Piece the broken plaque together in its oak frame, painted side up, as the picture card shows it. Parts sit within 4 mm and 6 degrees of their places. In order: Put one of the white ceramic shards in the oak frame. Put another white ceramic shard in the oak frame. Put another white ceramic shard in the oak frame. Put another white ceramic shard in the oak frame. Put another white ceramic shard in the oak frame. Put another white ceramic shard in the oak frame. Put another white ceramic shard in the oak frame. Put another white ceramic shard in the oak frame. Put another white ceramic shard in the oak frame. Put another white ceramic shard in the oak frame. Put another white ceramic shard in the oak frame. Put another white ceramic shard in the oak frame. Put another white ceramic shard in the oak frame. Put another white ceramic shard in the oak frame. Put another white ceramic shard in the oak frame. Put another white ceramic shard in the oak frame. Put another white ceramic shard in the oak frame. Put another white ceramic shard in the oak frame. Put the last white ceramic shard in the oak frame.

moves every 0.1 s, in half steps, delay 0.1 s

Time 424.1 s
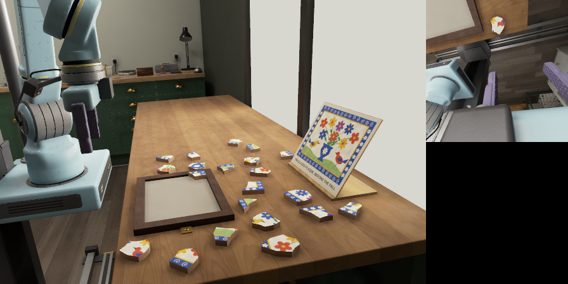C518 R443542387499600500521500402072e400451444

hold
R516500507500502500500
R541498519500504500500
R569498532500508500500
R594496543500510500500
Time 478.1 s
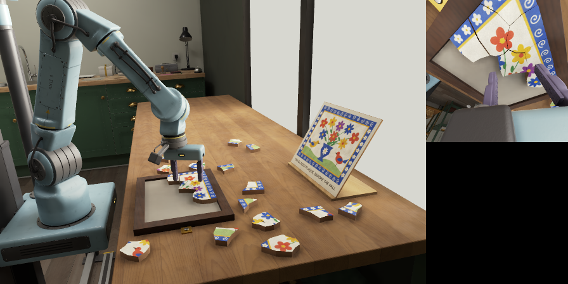C518 R467591454500600500599500487061e405483457

R444490589498452501505
R444500589498450501500
R447504587501452502500
R454506576501458502500
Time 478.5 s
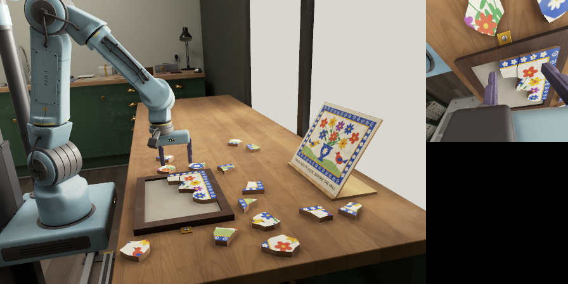C518 R455589474500600499597500523069e397480465

R461506563500466500500
R474504541500478500500
R485504525503488500500
R495502509503496500500
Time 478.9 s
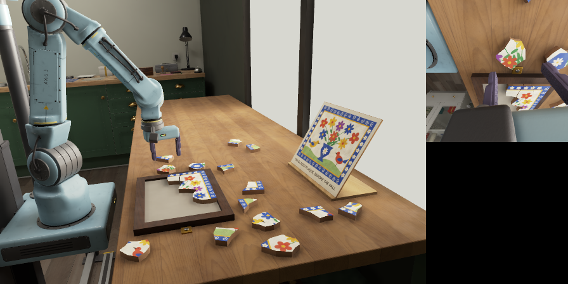C518 R448590485500600499590501543069e394480467

R500500503500498500500
hold
R500500500
R500504500
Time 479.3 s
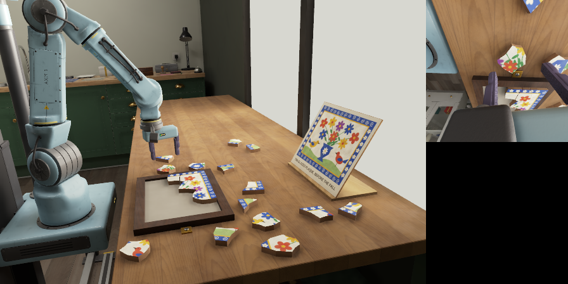C518 R447590487500600500589500546069e394480467

R500518500500504500500
R500536500500506500493
R500544500
R500540500500502500500
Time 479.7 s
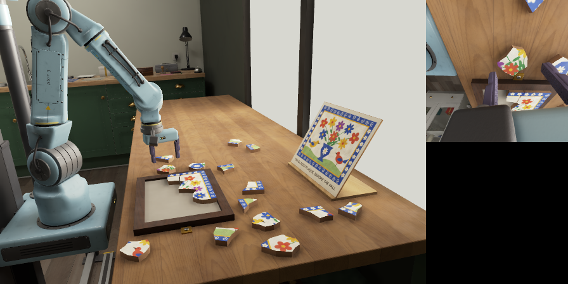C518 R447594487500600500590500544069e398481467

R500526500
R500512500500500500460
R500504500500500500460
R500502500500500500460
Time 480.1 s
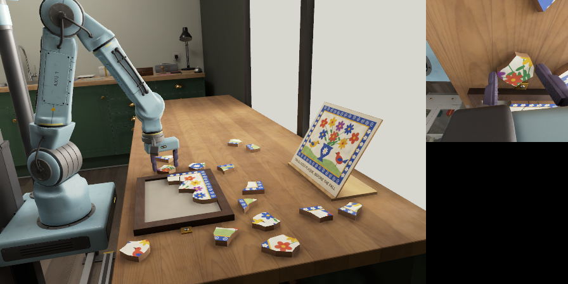C518 R447600487499600500590501543057e405482466

R500502500500500500490
R500502500500500500490
R500502500500500500490
hold
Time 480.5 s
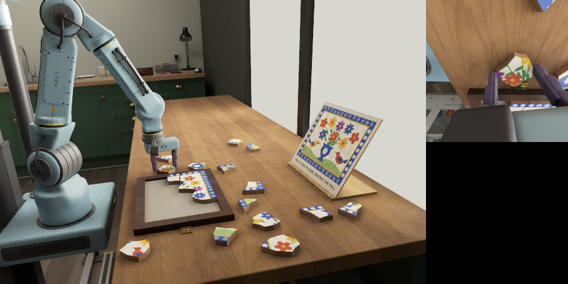C518 R447600487500600500590501543056e405482466

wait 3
R500484500
R502466496500508500500
R515454477500540500500
R531452459500576500500
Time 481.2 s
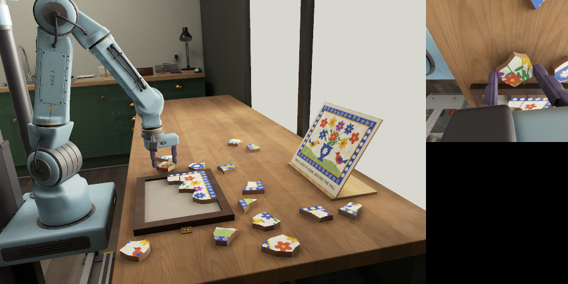C518 R448595486500600500593500537056e401481466

R538466451500592500500
R539482450500596500500
R539492450500594500500
R540494447499596498500
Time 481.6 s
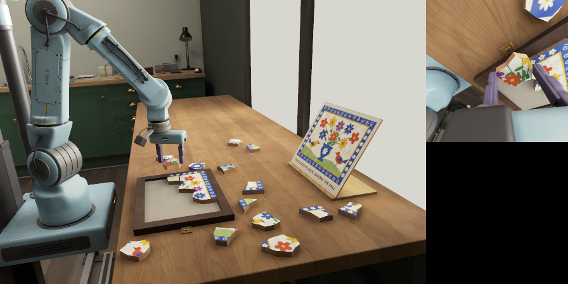C518 R457589474499600500592501461056e399481464

R538498449499594498500
R540500447500596500500
R538500449500596500500
R538500449500596500500
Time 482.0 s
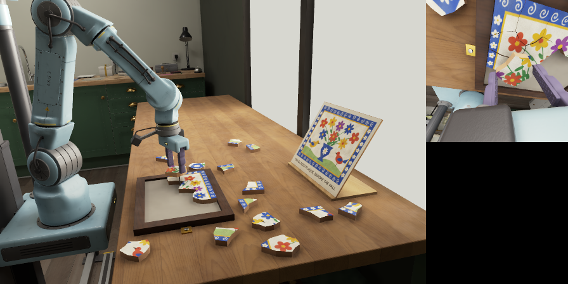C518 R466589462500600500543500410056e405482461

R538502449500594500500
R540504447500596500500e535512482
R537506450500596500500e535512482
R537510450497596500500
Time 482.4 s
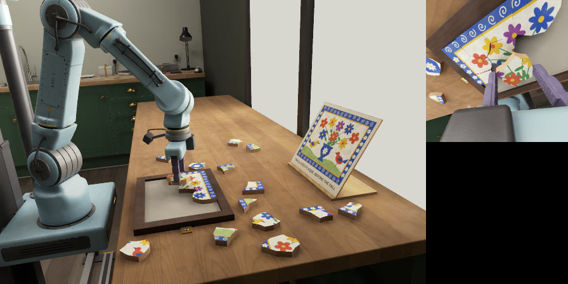C518 R473589452500600500483500402056e410484459

R533514455498584501500
R528514465500566500500
R517510476500544500500
R510508487500526500500
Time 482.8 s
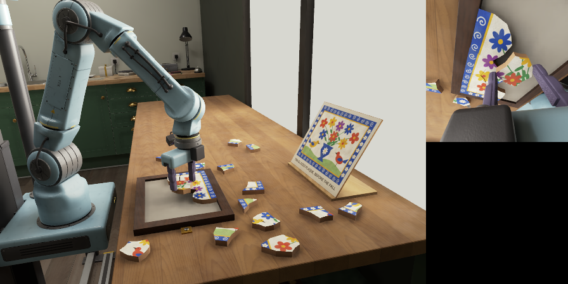C518 R479592443499600500432499427056e418487457

R505504493500512500500
hold
hold
R500504500
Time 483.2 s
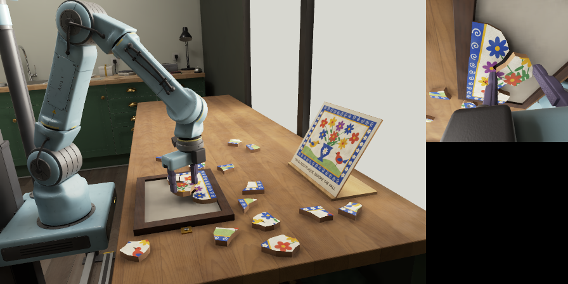C518 R480593442499600500426499433056e420488456

R500508500
R501516502
R501518502
R501516502
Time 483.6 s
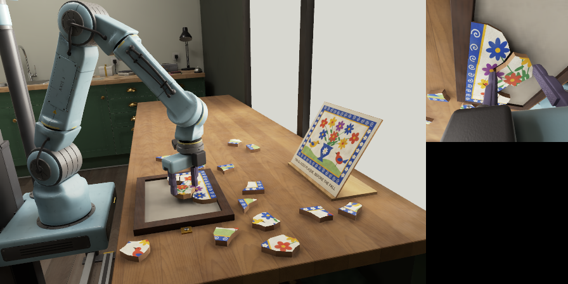C518 R480596442499600500426499433056e421489456

R501508502
R504504502
R505502503500500500510
R503500503500500500506
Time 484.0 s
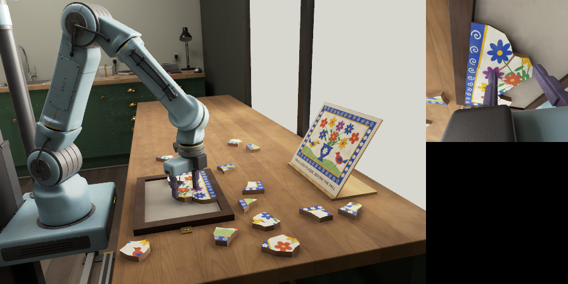C518 R481597443499600500426499433056e423490456

hold
hold
hold
hold
R500486500
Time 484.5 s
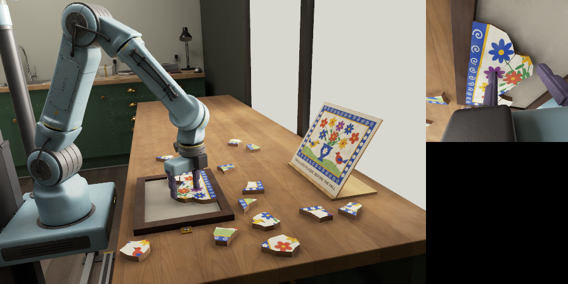C518 R481597443499600500426499433062e423490456

R506472495500496500500
R531462478500468500500
R559464455500438500503
R573476444500422500500
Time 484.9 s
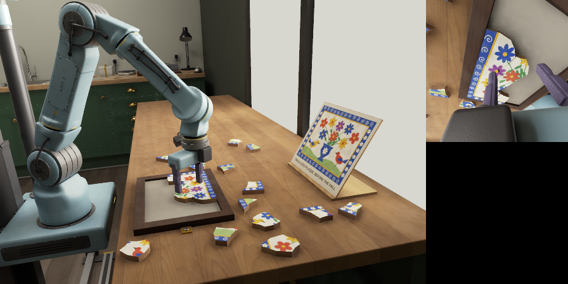C518 R485591440499600500438499422062e422489456

R573488441500418500500
R574498442500416500500
R575500440502418499500
R574502442502420499500
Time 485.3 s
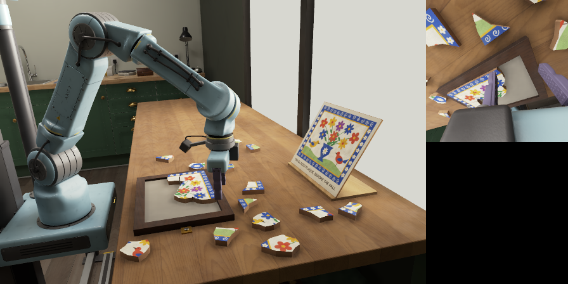C518 R501589427499600500493500400065e431496446

R572504442499420498500
R561508451499430498500
R550508460500444500500
R536508471500460500500
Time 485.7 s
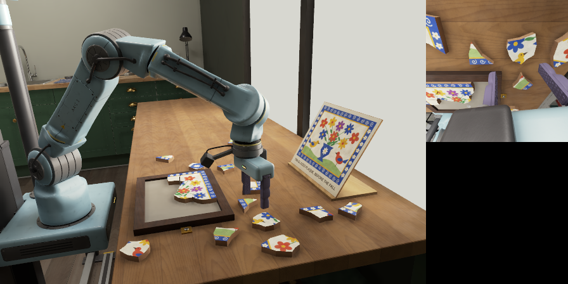C518 R515590416499600500546500411065e441506435

R521506485499476498500
R508502494
R502502499500498500500
R500500500
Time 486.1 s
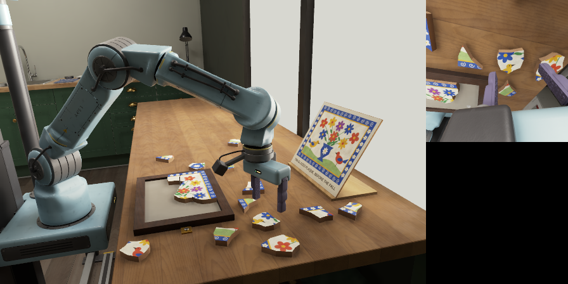C518 R519591413500600500559500420065e445512431

hold
R500502500
R500520500
R501536502500500500493
R501544502
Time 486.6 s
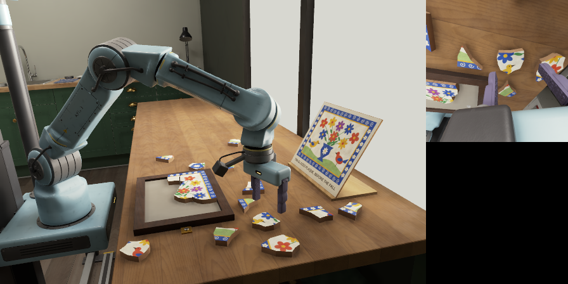C518 R519592413499600500559500420065e445512431

R500540500
R500528500
R500514500500500500460
R500504500500500500460
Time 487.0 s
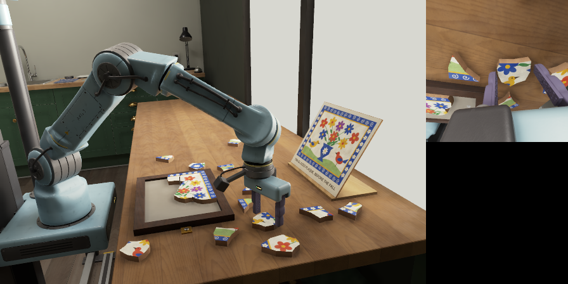C518 R519601413499600500560500420058e447515430

R500502500500500500460
R500502500500500500490
R500502500500500500490
R500502500500500500490
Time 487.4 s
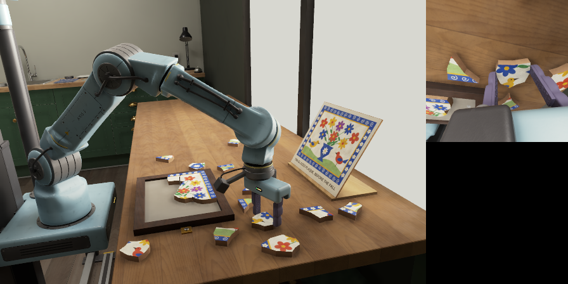C518 R519601413499600500560500420052e447515430

hold
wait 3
R498484501
R494464505500502500500e483484501
R469446525500512500500
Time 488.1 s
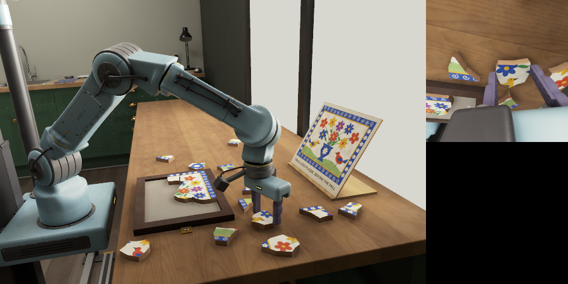C518 R519599413499600500559500420052e447515430

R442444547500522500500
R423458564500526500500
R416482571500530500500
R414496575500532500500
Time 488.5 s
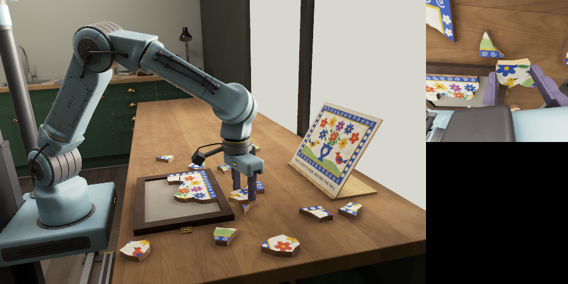C518 R506589424500600500545500411052e436503436

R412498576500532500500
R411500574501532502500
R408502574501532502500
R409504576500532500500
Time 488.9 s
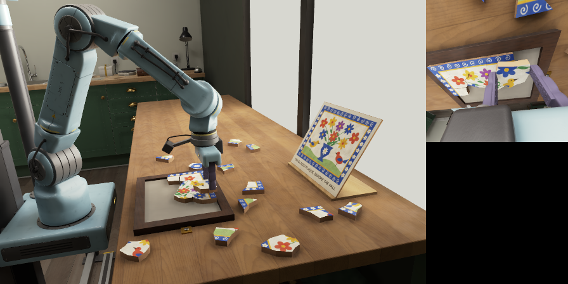C518 R487589440500600500522500403051e423491447

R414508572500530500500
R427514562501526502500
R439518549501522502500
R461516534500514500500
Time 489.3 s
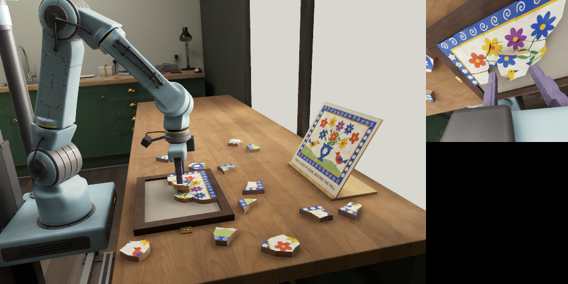C518 R470591454500600500501500400048e410485457

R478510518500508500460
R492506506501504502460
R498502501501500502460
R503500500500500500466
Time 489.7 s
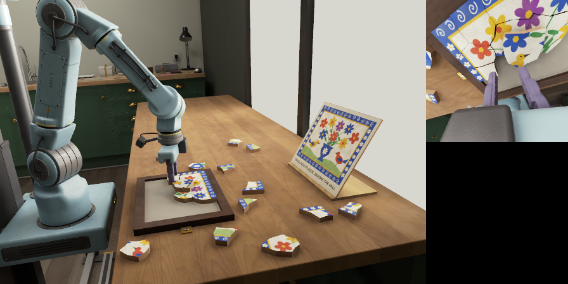C518 R466593458500600500495500400029e408484459

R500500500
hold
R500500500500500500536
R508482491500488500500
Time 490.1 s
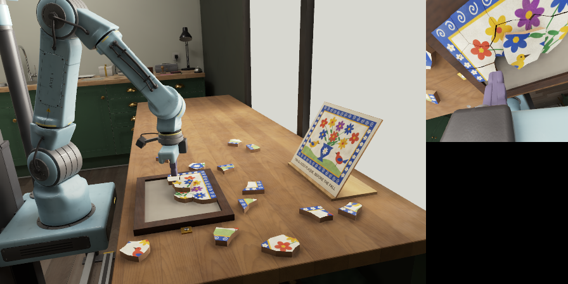C518 R466593458500600500495500400000e408484459

R517458476500470500540
R527444460500452500540
R537446450500438500540
R535456454500442500537
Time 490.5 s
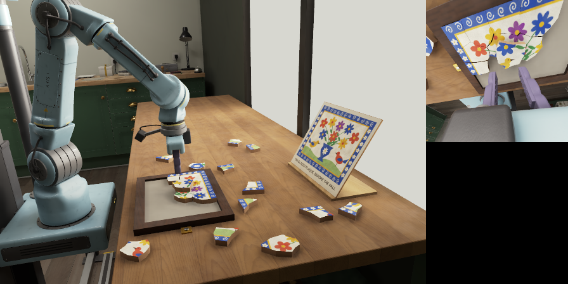C518 R470584452500600500522500402042e405483458

R523468468500460500500
R510482484500478500500
R503494495
R502500499
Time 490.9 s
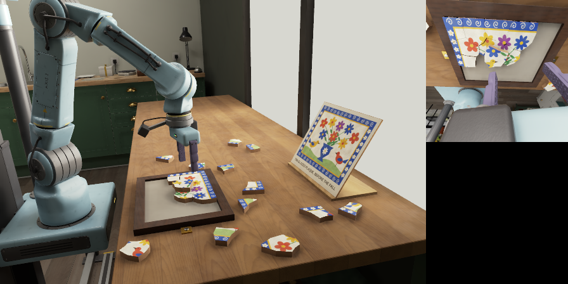C518 R475578445500600500547500412072e406483456

hold
hold
R499516521500534500494
R499532540500566500500
R499532540500566500500
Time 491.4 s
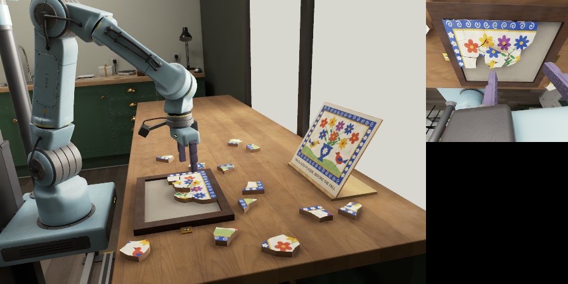C518 R475579447500600500538500407072e406483456

R499522527500548500500
R500512516500528500500
R499506506500512500500
hold
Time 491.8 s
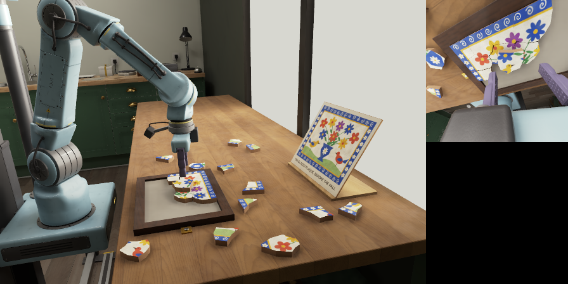C518 R475584453500600500501500400066e409484458

R500500500
hold
R500514500
R500532500498498501493
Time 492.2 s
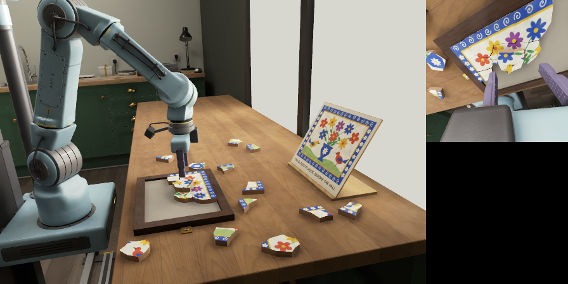C518 R474585453500600500500500400066e409484458

R502542499
R502542499500500500500
R499532498
R499518498500500500460
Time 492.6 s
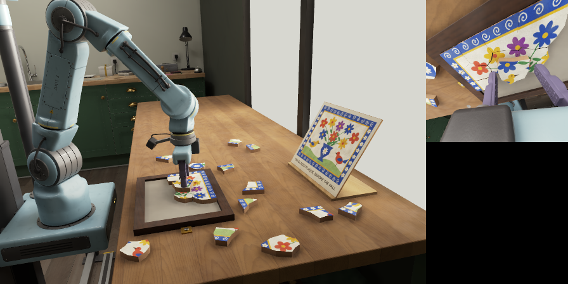C518 R474594453499600500501500400059e415486457

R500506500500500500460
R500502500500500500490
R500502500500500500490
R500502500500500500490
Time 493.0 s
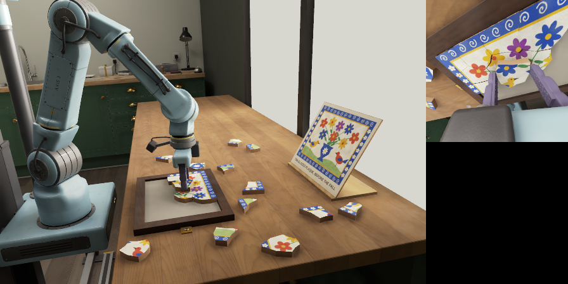C518 R474595453499600500501500400052e416486456

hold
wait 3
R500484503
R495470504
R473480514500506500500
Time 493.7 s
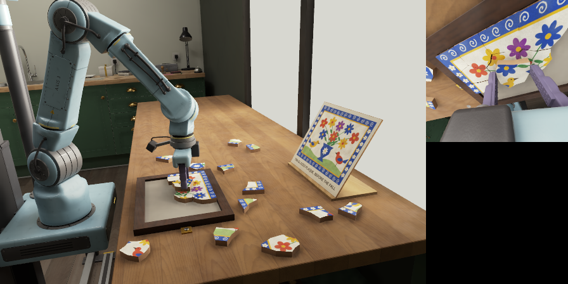C518 R474593454499600500501500400052e413486457

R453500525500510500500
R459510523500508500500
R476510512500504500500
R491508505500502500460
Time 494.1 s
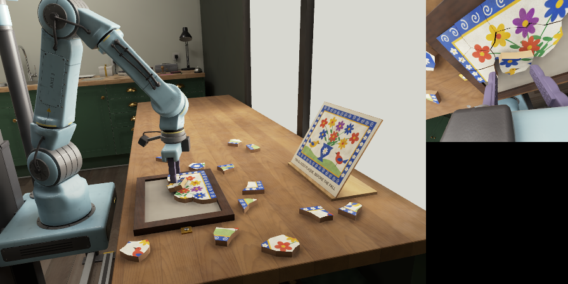C518 R467592457500600499496499400049e408484460

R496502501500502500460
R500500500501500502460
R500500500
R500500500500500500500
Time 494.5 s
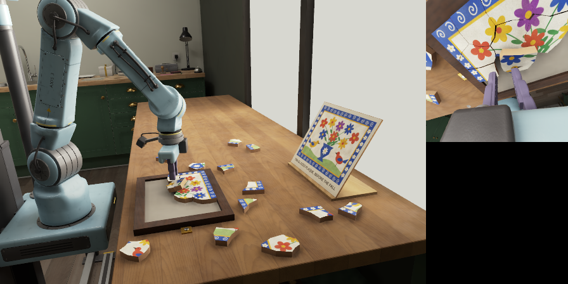C518 R466593458499600500495500400017e408484460

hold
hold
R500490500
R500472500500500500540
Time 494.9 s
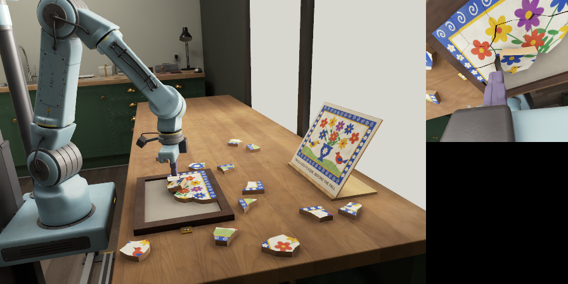C518 R466593458499600500495500400000e408484460

R503462497500500500540
R508462491500502500540
R508472491500502500540
R505482493500500500540
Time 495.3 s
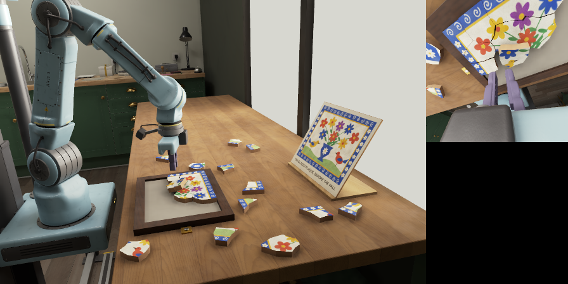C518 R467585457500600500494500400028e403482461

R503492497500500500531
hold
R502500499
hold
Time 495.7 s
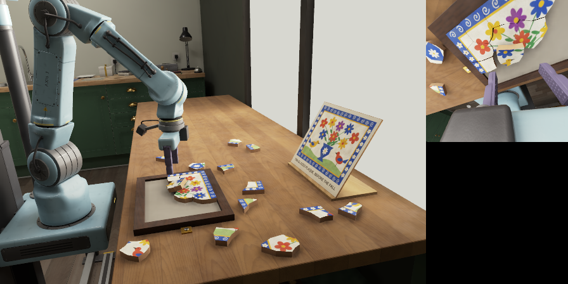C518 R468583456500600500494500400066e403482461

R500500500
R498506501498500488500
R498518501495500468500
R497524500495500455500
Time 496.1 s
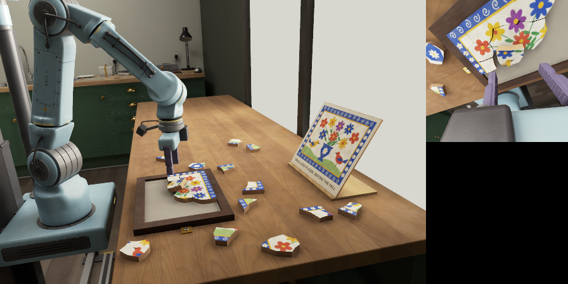C518 R468584456503600499494499400066e402482461

R499526498494500454493
R502526499495500465500
R506524501499500483500
R509526498
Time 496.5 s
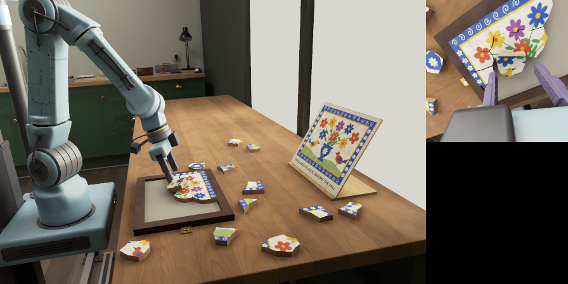C518 R467589456532594495493497400059e396480463

R509526498
R507522499
R506512501500500500460
R504506499500500500460
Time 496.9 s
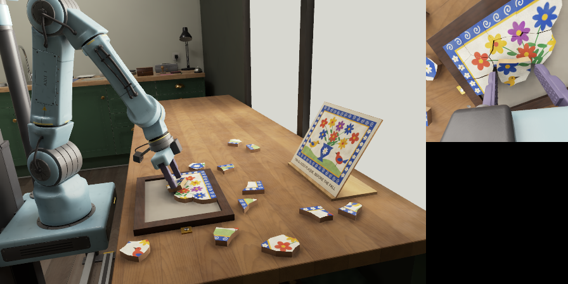C518 R469595456534594495493498400059e401482462

R502502499500500500460
R500500500500500500460
R500500500500500500490
R500500500500500500490
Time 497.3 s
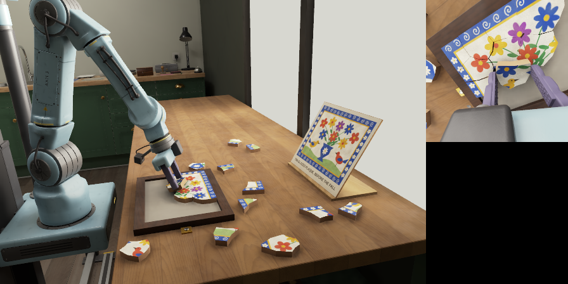C518 R470595456534594495493498400052e403482462

R500500500500500500490
hold
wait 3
R500484500
R498470501500500503500
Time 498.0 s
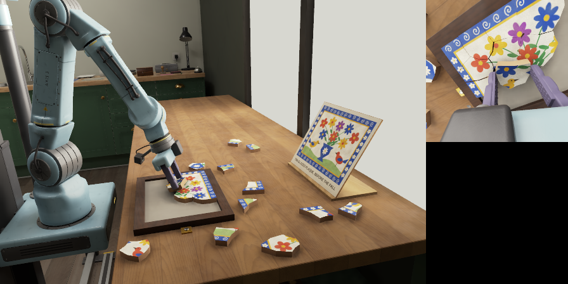C518 R470594456534594495493498400052e401482462

R485478504502500524500
R475498510506500546500
R476508512507500551500
R492510509505500537500
